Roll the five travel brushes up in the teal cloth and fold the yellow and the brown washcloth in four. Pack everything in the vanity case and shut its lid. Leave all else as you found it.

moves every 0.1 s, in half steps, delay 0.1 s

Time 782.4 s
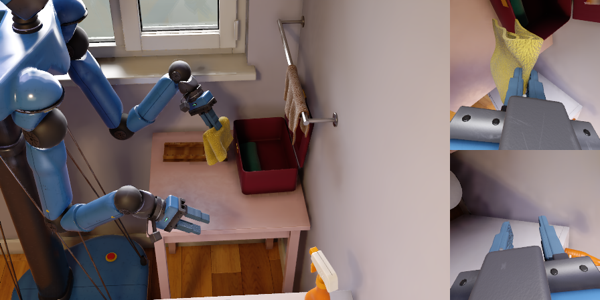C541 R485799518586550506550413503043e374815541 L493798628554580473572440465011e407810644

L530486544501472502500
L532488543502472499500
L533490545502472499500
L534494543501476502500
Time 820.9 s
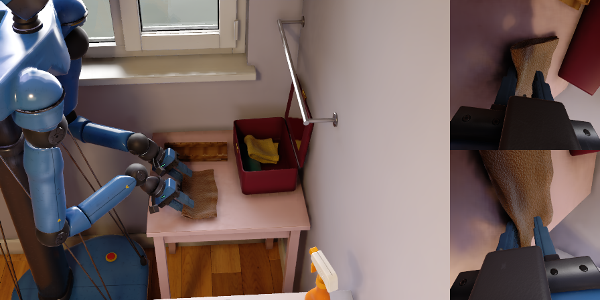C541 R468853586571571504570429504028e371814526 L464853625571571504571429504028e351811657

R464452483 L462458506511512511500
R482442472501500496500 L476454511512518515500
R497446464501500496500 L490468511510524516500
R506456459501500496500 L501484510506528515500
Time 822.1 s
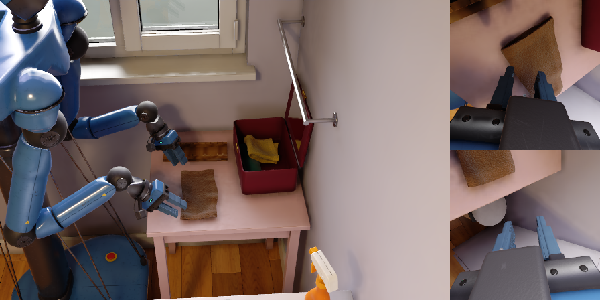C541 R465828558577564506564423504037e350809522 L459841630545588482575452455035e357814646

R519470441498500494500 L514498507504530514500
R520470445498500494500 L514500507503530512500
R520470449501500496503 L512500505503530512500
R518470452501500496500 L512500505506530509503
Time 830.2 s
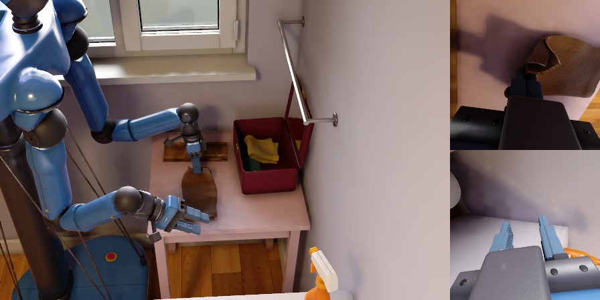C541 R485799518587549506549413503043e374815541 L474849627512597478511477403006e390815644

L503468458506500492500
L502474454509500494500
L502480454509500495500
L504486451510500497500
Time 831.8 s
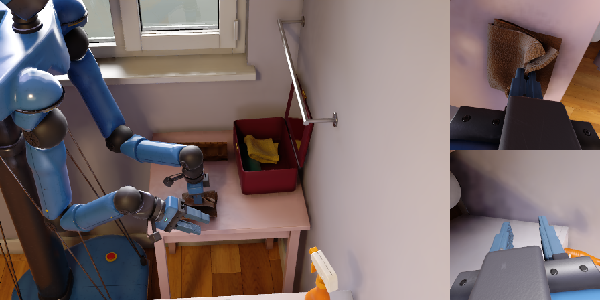C541 R485799518587549506549413503043e374815541 L476848588505598517509517402005e408807623

L499524490517498510500
L501518496512498507500
L499512498508500506500
hold
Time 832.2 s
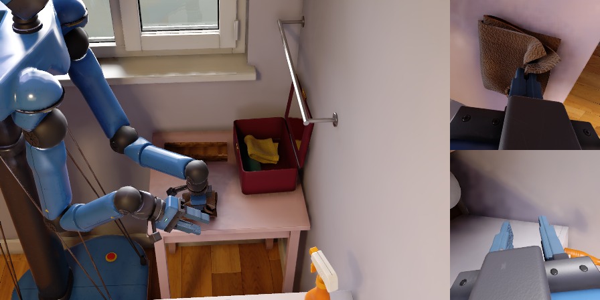C541 R485799518587549506549413503043e374815541 L476853586498596528508528404005e413803617

hold
L501500502
hold
hold
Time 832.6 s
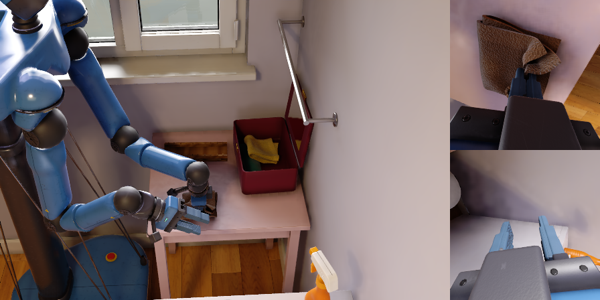C541 R485799518587549506549413503043e374815541 L476853586497596529508529405005e414803617

hold
hold
L500502500
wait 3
L500500500500500500508
L500500500498500499510
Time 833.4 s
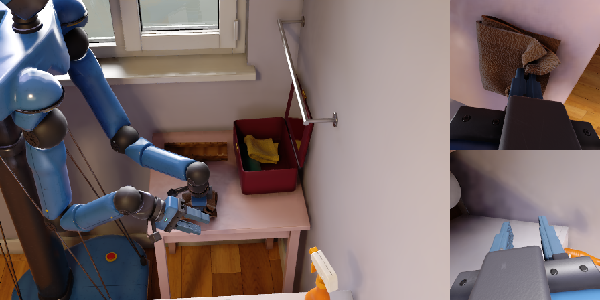C541 R485799518587549506549413503043e374815541 L476853586497596529508529405005e414802617

L499500498495500497506
L499500496493500498514
L498498494491500496500
L500498494489500497513
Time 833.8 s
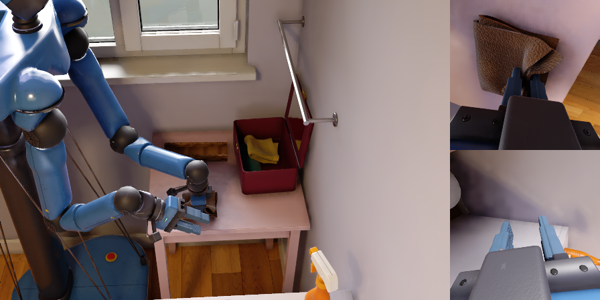C541 R485799518587549506549413503043e374815541 L476854585499597524509524403015e413803618

L500500492489500497500
L499502490491500496523
L500500485489500497500
L502500477485502498505
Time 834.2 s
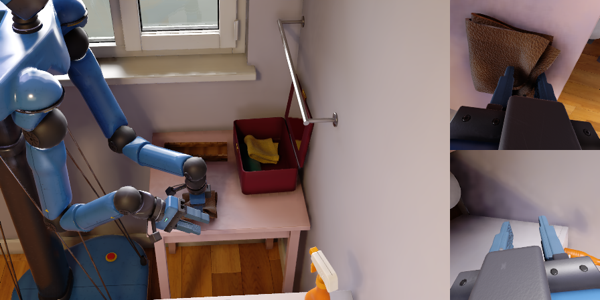C541 R485799518587549506549413503043e374815541 L476854583502599517509516402034e411805620

L502500470484500496500
L502500462484500496503
L502498460487500497500
L503496464491500496500
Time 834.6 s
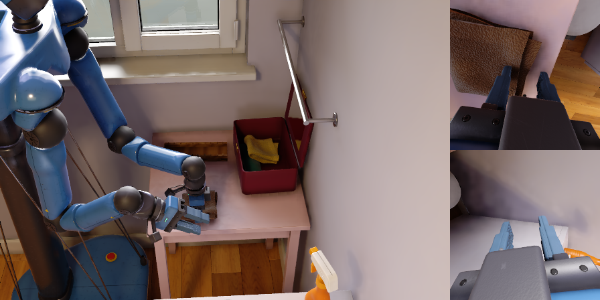C541 R485799518587549506549413503043e374815541 L477854576504600505509505400042e410805620

L501492473494500493500
L502486483496502493500
L500478492497502490500
L498470494499500490503
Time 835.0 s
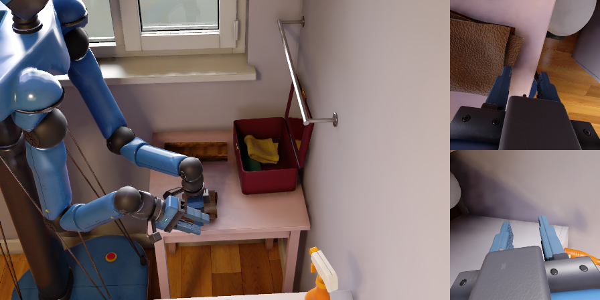C541 R485799518587549506549413503043e374815541 L477851571509600501508500400042e410805619

L499472496500500492500
L500480500
L500492500499500498500
L500498500
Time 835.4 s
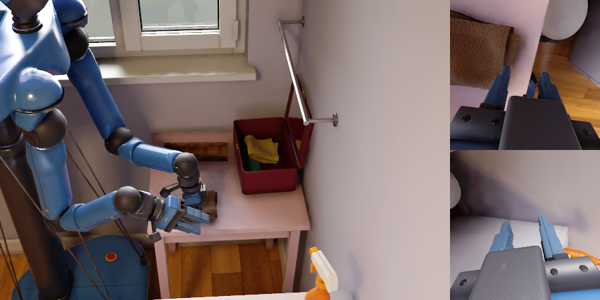C541 R485799518587549506549413503043e374815541 L477846570514599500508499400045e408806619

hold
hold
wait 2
L500498508498500501500
L500496516496502501500
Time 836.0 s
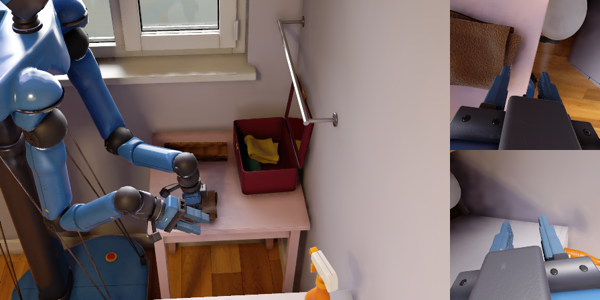C541 R485799518587549506549413503043e374815541 L477846570514599500508499400045e408806619

L500494531493502504500
L499492544491500505500
L499494550491500505500
L499496550489502505503
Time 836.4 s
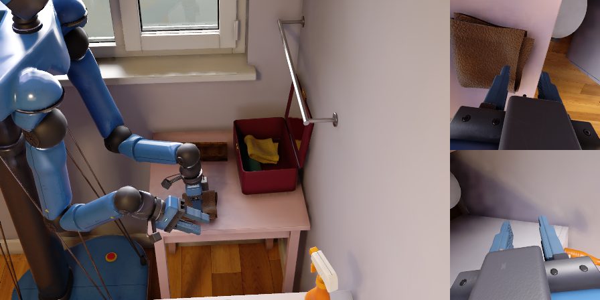C541 R485799518587549506549413503043e374815541 L477845578512599494508493401045e407808624

L499498550489502507500
L498498548491502506500
L496500549491502505500
L497504551489500505500
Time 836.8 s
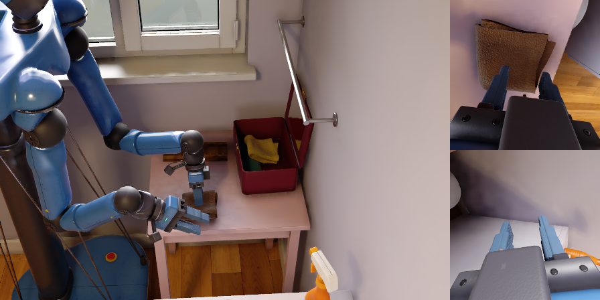C541 R485799518587549506549413503043e374815541 L477844589507599486506486401048e405810630

L496512555489500505500
L496518555488500503500
L496526549490500503500
L499532535491502505500
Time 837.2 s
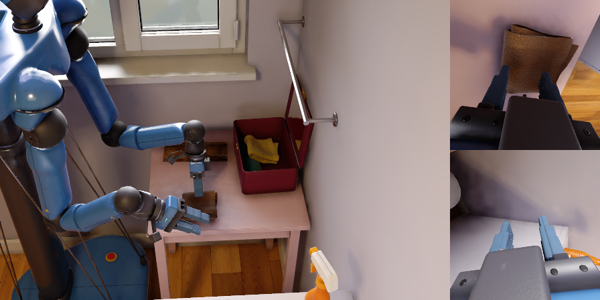C541 R485799518587549506549413503043e374815541 L476848601504597477507477403048e401812637

L498536517493502504500
L501538502
L500532494
L500522492
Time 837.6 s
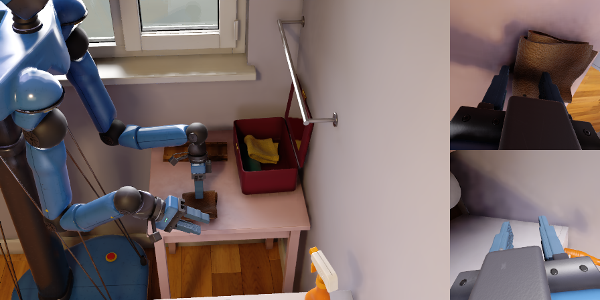C541 R485799518587549506549413503043e374815541 L476856604501596473506473404048e399813639

hold
hold
hold
hold
L499502498502500499497
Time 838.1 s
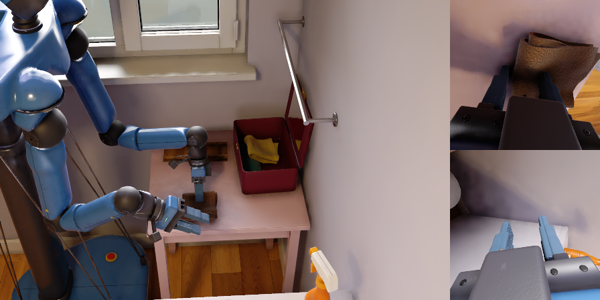C541 R485799518587549506549413503043e374815541 L476858603502596473506473404048e399813639

L499504498502498499494
L499504496
L499502496500500500492
L499502496498500501500
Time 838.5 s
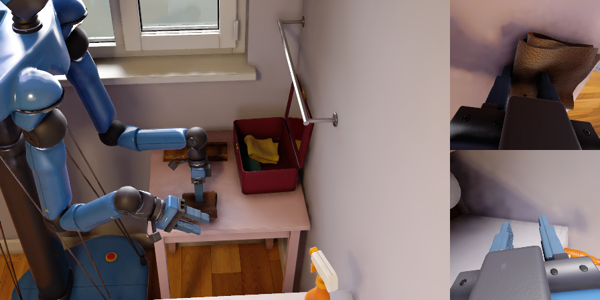C541 R485799518587549506549413503043e374815541 L476858602502597474507474404039e399813639

L499500496496500501497
L499500498496500501500
L501502498496500499497
L501502496494500500500
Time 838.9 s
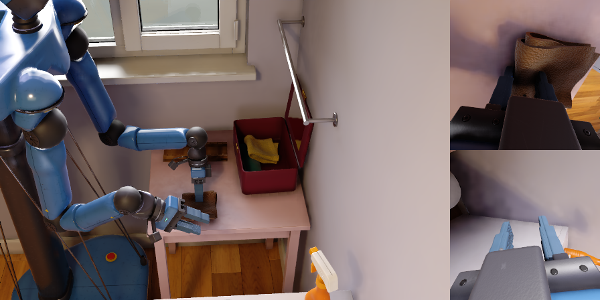C541 R485799518587549506549413503043e374815541 L476858602502596472507472404034e399813639

L499500496494500500496
L501500496492500500500
L501500496492500500497
L501500496491500498500
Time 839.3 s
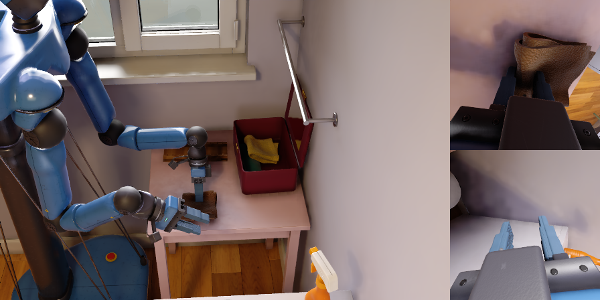C541 R485799518587549506549413503043e374815541 L476858601502594466507466406027e398813639

L499500498491500498497
L499500498489500499500
L501500496485500500496
L501500496485500500500
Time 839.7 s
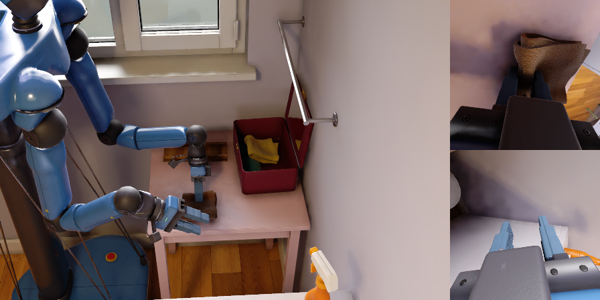C541 R485799518587549506549413503043e374815541 L476858600503591459507459409023e397813640

L501498498485500498497
L499500496485500498500
L499500498485500500497
L501500498485500500500
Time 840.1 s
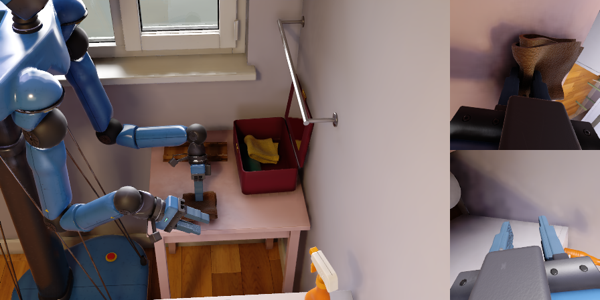C541 R485799518587549506549413503043e374815541 L476858599504586449506449414020e395814642

L501498498485500498496
L501500498487500499500
L501500498491500498500
L499500498496500499500
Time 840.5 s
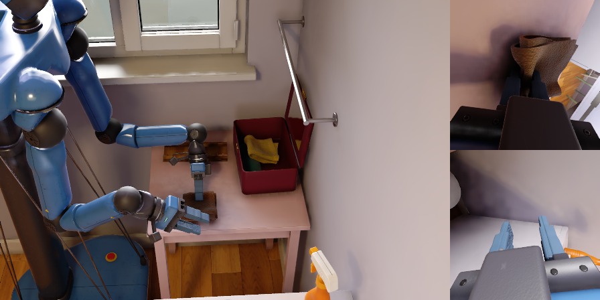C541 R485799518587549506549413503043e374815541 L476857599504580440506440420019e395814643

hold
hold
L499500498500500500494
hold
L500500500
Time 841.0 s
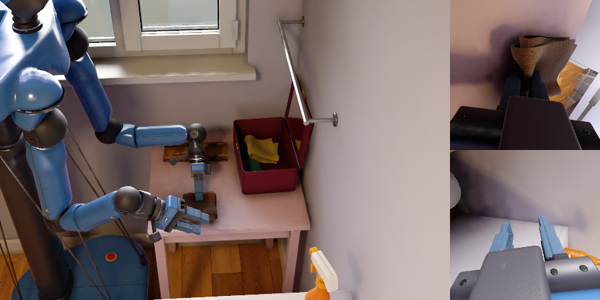C541 R485799518587549506549413503043e374815541 L476857599504579439506439421019e394814643

hold
L500500500500500500493
hold
L500500500500500500492
hold
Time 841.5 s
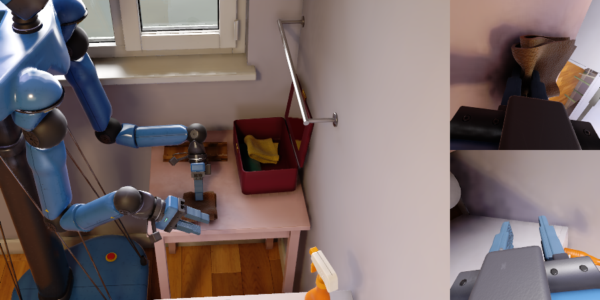C541 R485799518587549506549413503043e374815541 L476857599504579439506439421016e394814643

hold
hold
L500500500500500500493
L500498500
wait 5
L500494500
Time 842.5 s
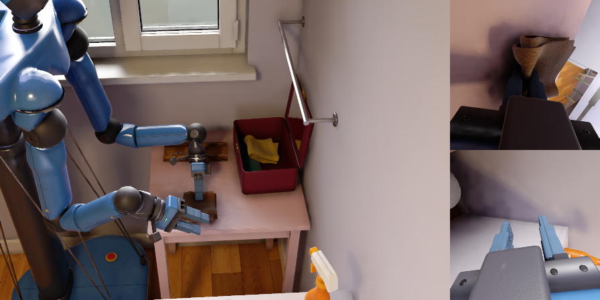C541 R485799518587549506549413503043e374815541 L476857599504579439506439421014e394814643

L500486500
L500474500
L501466502
L498460501
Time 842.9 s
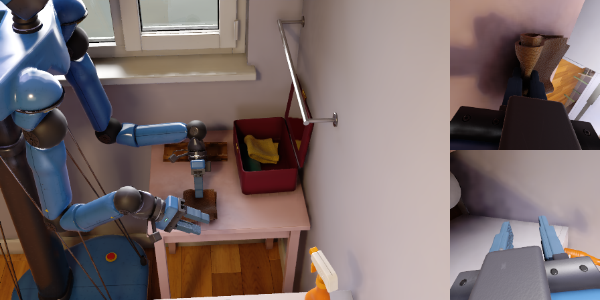C541 R485799518587549506549413503043e374815541 L476853599504579439506439421014e394814643

L500458500
L500458500
L499462498
L499472498
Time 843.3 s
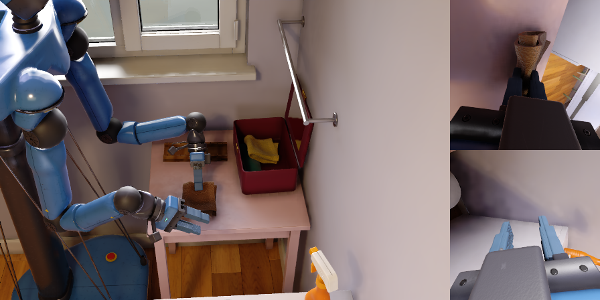C541 R485799518587549506549413503043e374815541 L476844599505579439506439421014e395814643

L499482498
hold
L500498500
hold
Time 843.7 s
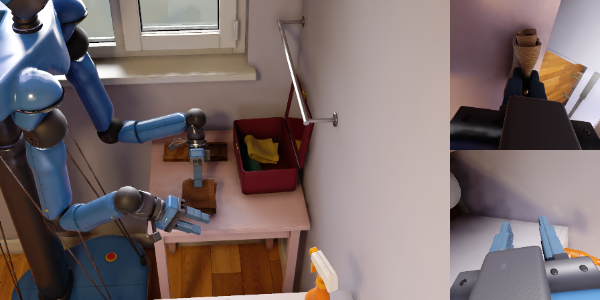C541 R485799518587549506549413503043e374815541 L476841599504579439506439421014e396813643

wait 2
L500488500
L500474500500498500500
L500454500500496500500
L501440502502494499500
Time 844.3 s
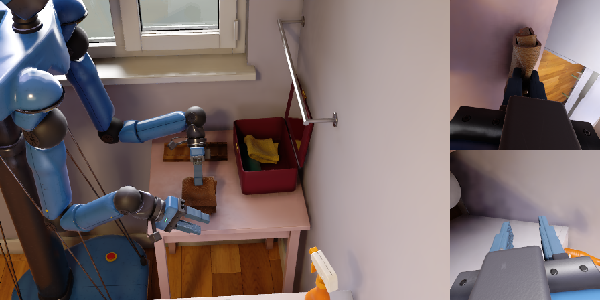C541 R485799518587549506549413503043e374815541 L476838599505579439507439421014e397813643

L502438501502492499500
L504442501500490500500
L505450503498484501500
L505458505498478501500
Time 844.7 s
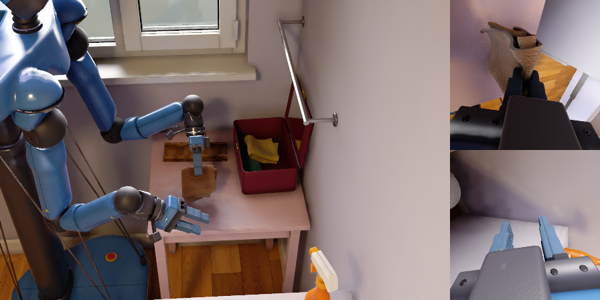C541 R485799518587549506549413503043e374815541 L477825599509580441511440421014e400813642

L506466507500474500500
L508468508500472500500
L509470510500472500500
L510474514500472500495
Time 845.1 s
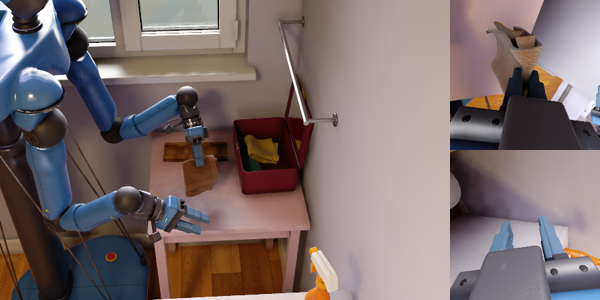C541 R485799518587549506549413503043e374815541 L478817601520580443526439425010e399813642

L512476515498472499495
L512476515498472499495
L513478517500472500500
L513478517500472500500
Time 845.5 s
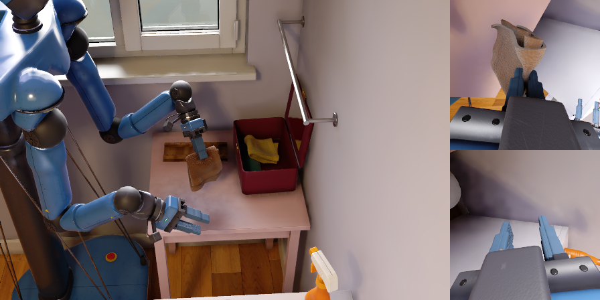C541 R485799518587549506549413503043e374815541 L481811604532579448541439433010e398813642

L515478517500472500500
L515478517498472501500
L517478516498472501500
L519478518501472502500
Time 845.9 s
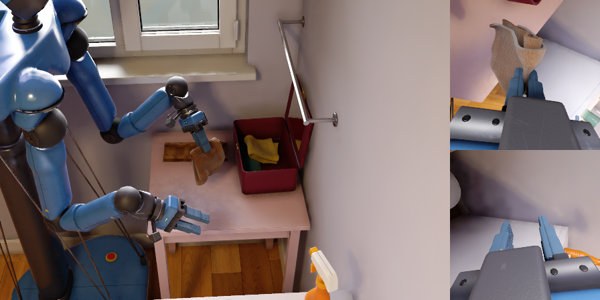C541 R485799518587549506549413503043e374815541 L484807608543579456555438443010e399813642

L521478517501470502500
L524478519501470502500
L526478520501472502500
L530478519501472502500
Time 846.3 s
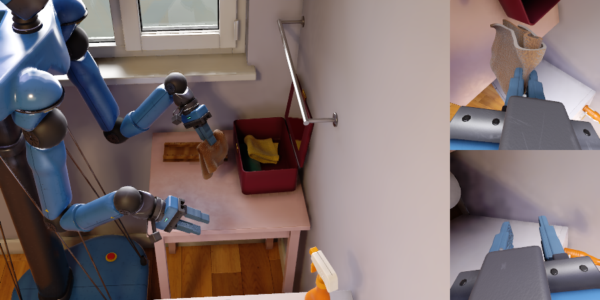C541 R485799518587549506549413503043e374815541 L489802612550579466566439456010e403812641

L532480518501472502500
L534480520501472502500
L537482521502472501500
L539486521502472501500
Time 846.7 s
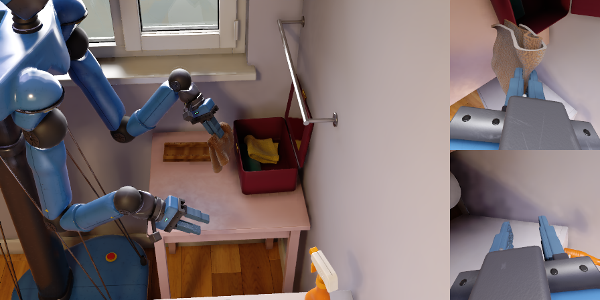C541 R485799518587549506549413503043e374815541 L496797616555580478575440471010e410809639

L541490520500472500500
L541494520500472500500
L543496520501476504500
L546496519500482506500
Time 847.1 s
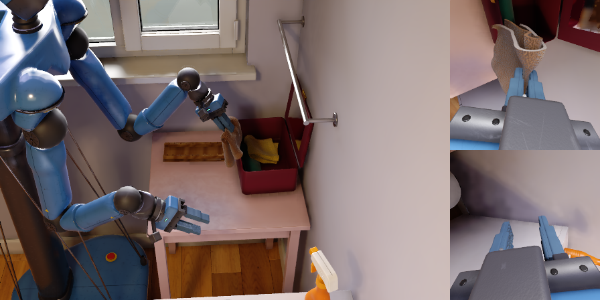C541 R485799518587549506549413503043e374815541 L505795621558581491580441487010e417806637

L553498519500484506500
L559500519500484506500
L563500518500484506500
L565498520499484504500
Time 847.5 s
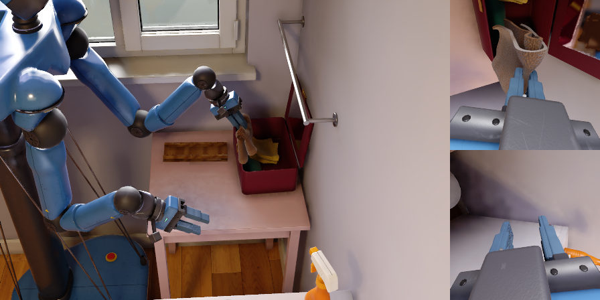C541 R485799518587549506549413503043e374815541 L516795625554584498584446497010e427800636

L567498519499484504500
L562498516499486504500
L547498512501490504500
L531498508501494502500
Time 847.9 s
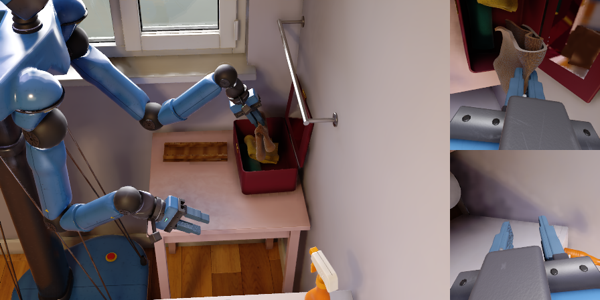C541 R485799518587549506549413503043e374815541 L531795629551586504586449507009e437791636

hold
L502500501
hold
hold
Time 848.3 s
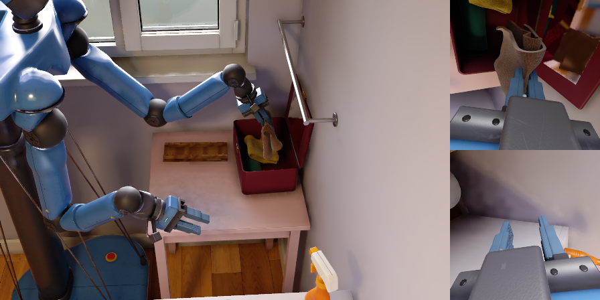C541 R485799518587549506549413503043e374815541 L535795630550587506586450509009e440789636

hold
hold
hold
hold
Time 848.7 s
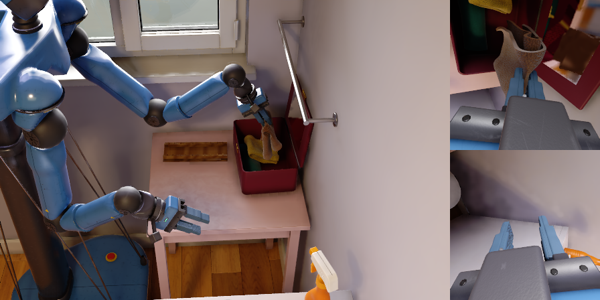C541 R485799518587549506549413503043e374815541 L535795630550587505586450509009e440789636

hold
hold
hold
hold
